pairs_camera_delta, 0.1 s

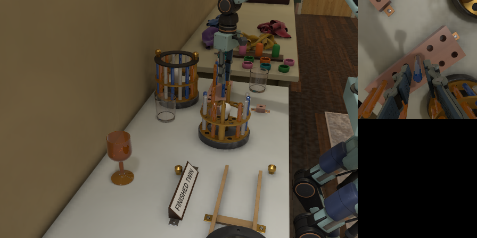R 180 -167 1357, 0 86 51, -62 40 -67, 26. Base. Camera 669, 0 -86 -51

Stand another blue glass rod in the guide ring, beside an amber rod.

position x=+0 y=+0 z=+0 grip=-26 | base forward=+0 left=+0 turn_left=+0.0
